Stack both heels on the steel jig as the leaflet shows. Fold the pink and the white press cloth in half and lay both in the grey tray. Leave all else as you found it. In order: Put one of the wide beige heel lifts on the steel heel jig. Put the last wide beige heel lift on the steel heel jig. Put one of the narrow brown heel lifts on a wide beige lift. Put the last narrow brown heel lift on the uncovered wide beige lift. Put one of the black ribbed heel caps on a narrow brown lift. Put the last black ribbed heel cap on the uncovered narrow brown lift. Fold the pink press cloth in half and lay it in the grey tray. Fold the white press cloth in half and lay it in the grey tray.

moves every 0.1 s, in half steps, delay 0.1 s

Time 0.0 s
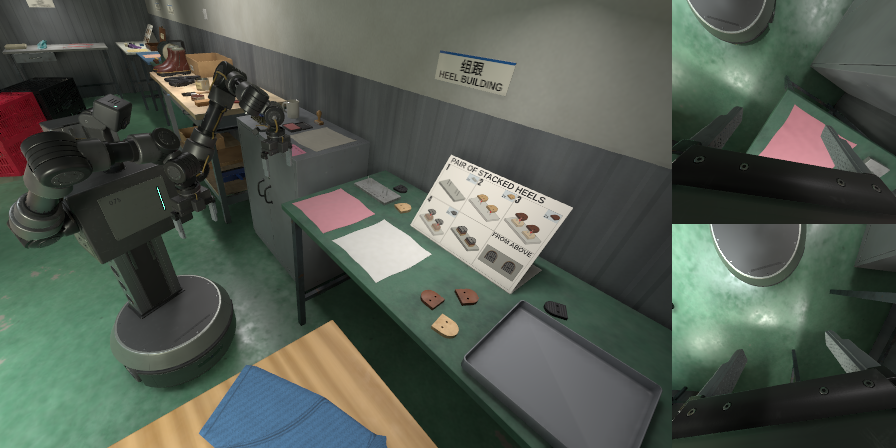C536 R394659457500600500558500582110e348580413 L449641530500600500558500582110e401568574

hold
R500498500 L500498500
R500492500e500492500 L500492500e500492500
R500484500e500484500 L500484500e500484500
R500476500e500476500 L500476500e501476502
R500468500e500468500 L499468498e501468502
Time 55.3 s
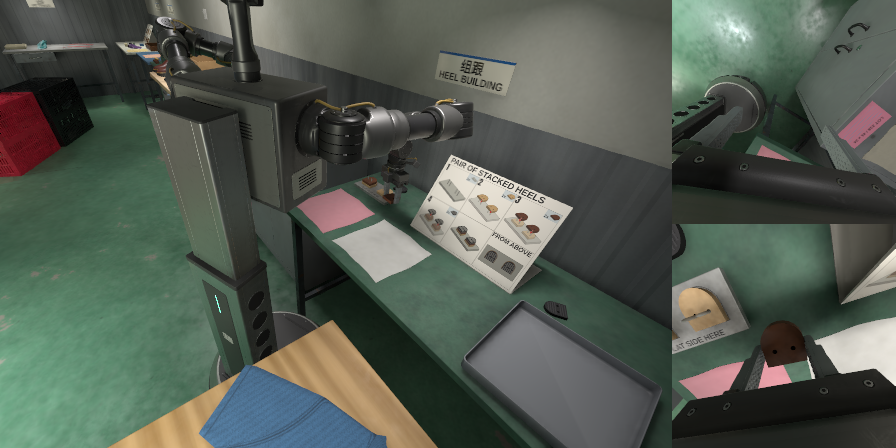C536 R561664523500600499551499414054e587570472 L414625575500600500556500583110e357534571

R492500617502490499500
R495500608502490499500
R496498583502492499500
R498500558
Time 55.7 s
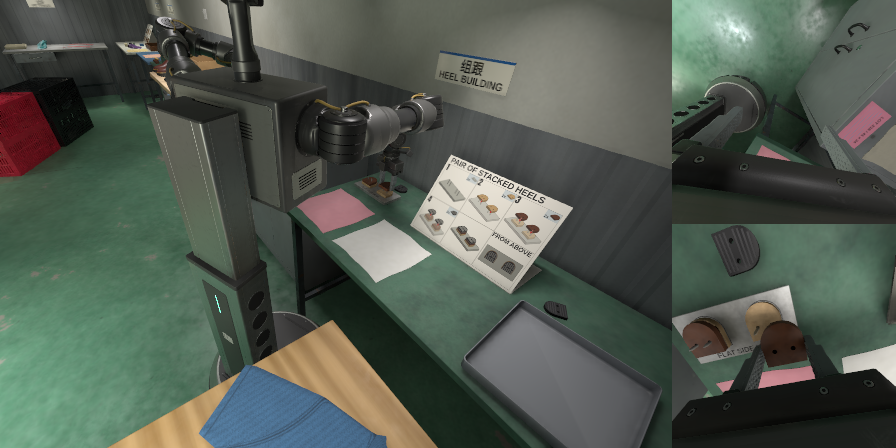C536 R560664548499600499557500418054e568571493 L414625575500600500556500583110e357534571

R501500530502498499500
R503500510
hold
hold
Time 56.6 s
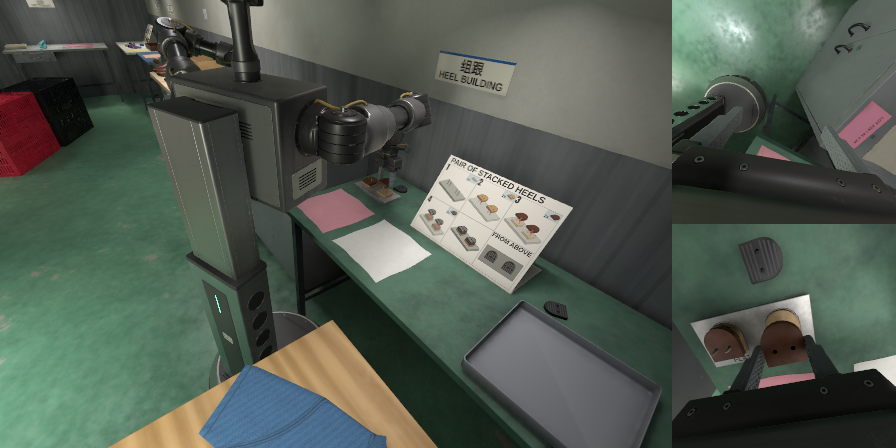C536 R560664552500600500558500419054e564571496 L414625575500600500556500583110e357534571

R505508503
R503510503
R500510500
R499512498
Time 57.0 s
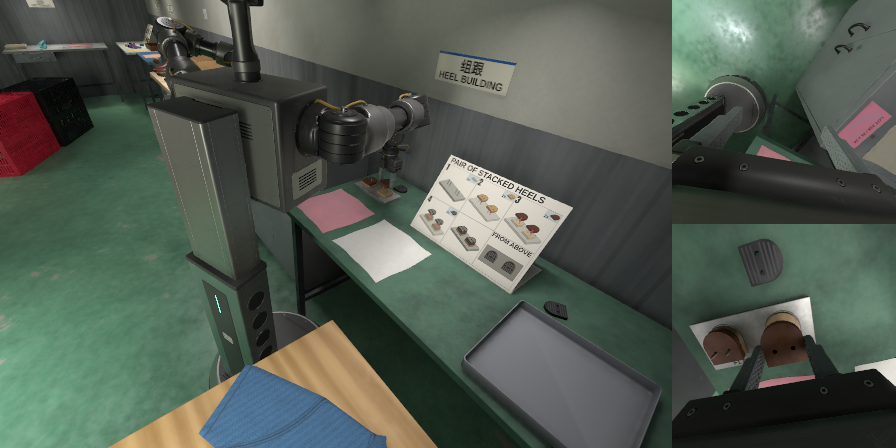C536 R561666553500600500558500419054e563573497 L414625575500600500556500583110e357534571

R502514499
R500514500
R500512500
hold
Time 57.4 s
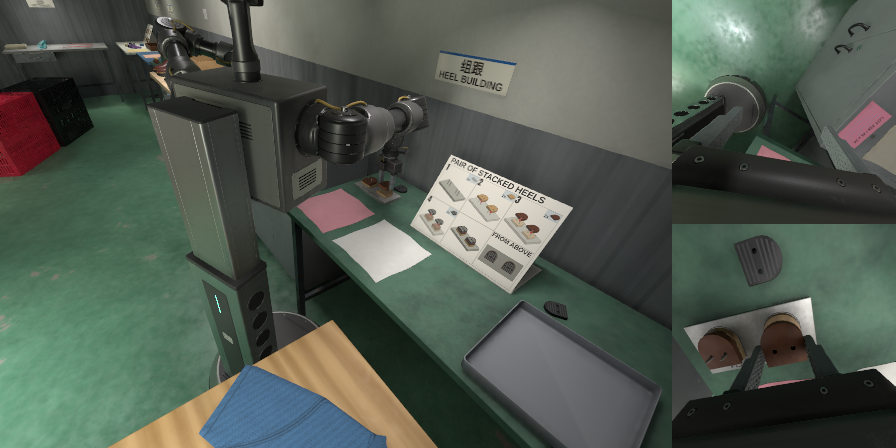C536 R561669552500600500558500419054e562575497 L414625575500600500556500583110e357534571

hold
hold
R500508500
R500518500
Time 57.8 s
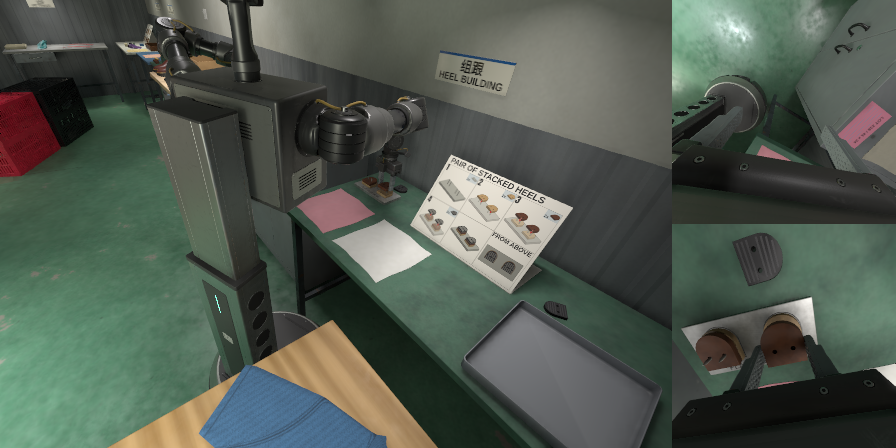C536 R561669552500600500558500419054e562575497 L414625575500600500556500583110e357534571

R500522500
R500520500
R500514500
R500510500500500500521
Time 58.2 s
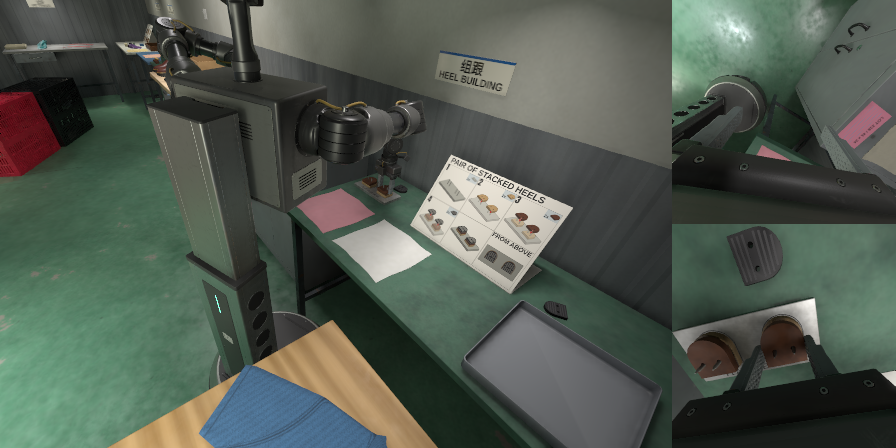C536 R561673552500600500558500419054e561578497 L414625575500600500556500583110e357534571

hold
hold
hold
hold
